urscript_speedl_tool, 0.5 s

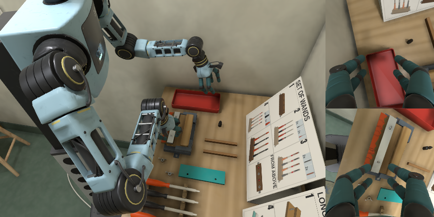R -26 732 550, 20 95 25, 97 -23 12, 35, tips 18 -26 131, 19 25 131, -19 26 131, -19 -25 131. L 184 706 796, 40 91 -9, -46 11 -88, 62, tips 19 39 131, 19 -39 131, -19 -39 131, -19 40 131. Base. Camera 837, -5 73 68, 100 7 0

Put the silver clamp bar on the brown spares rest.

speedl(in_tool([0.065, 0.002, 0.019, -0.07, 0.10, 0.44]), a=5) # right
rq_move(175) # right
set_thumb([0.000, 0.000, 0.000]) # right
set_index([0.000, 0.000, 0.000]) # right
set_middle([0.000, 0.000, 0.000]) # right
set_ring([0.000, 0.000, 0.000]) # right
speedl(in_tool([-0.001, 0.000, -0.001, 0.00, 0.00, 0.00]), a=5) # left
rq_move(112) # left
set_thumb([0.000, 0.000, 0.000]) # left
set_index([0.000, 0.000, 0.000]) # left
set_middle([0.000, 0.000, 0.000]) # left
set_ring([0.000, 0.000, 0.000]) # left
set_base([0.000, 0.000, 0.000])
